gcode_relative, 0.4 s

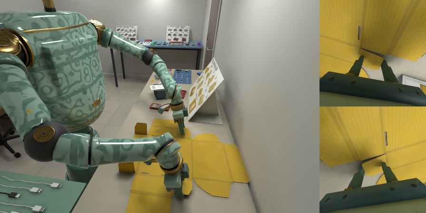R 587 -219 873, 25 15 -96, -11 99 13, 50. L 550 101 871, 27 -9 -96, -11 99 -12, 50. Base. Camera 611 -590 1416, -22 83 -51, 97 25 -1

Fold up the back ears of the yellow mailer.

T1 G91 G1 X-1.1 Y18.3 Z35.2 A9.1 B0.9 C-0.2 S49.8
T2 G91 G1 X3.0 Y-18.2 Z35.2 A-9.7 B-0.9 C-0.3 S49.9
